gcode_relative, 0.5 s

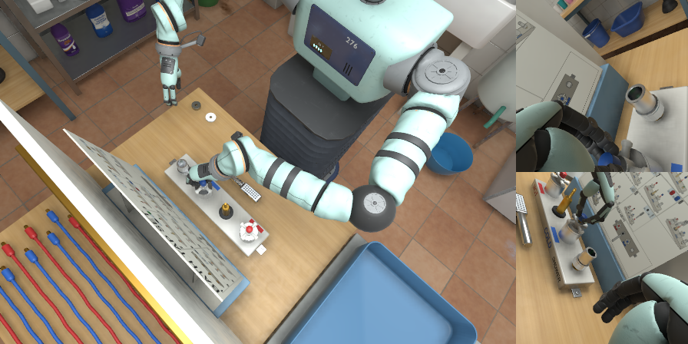R 406 -270 153, 0 0 -100, 81 59 0, 45, tips 13 10 105, 20 68 105, 5 68 105. L 515 -28 111, -1 -1 -100, -79 61 0, 9, tips 13 -29 104, 20 -48 105, 5 -52 105. Base. Camera 653 234 881, -32 -22 -92, -71 70 9

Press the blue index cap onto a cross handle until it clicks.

T1 G91 G1 X0.0 Y0.0 Z0.0 A0.0 B0.0 C0.0 S45.5
T2 G91 G1 X0.1 Y0.0 Z-3.3 A0.0 B0.0 C0.0 S0.0
T2 M100 (thumb) -0.5 2.3 1.0
